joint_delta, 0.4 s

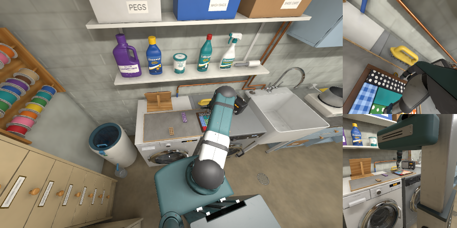R joints 38 70 79 2 -8, 569 -383 78, -14 1 -99, 84 -52 -12, 54, tips 15 0 125, 15 94 125, 6 43 74. Torso joints 864. Base. Camera 12 151 958, 58 -17 -79, -28 -96 0

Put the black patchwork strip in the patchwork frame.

R507389707324601501t500499500i500500500m500500500 B500500500
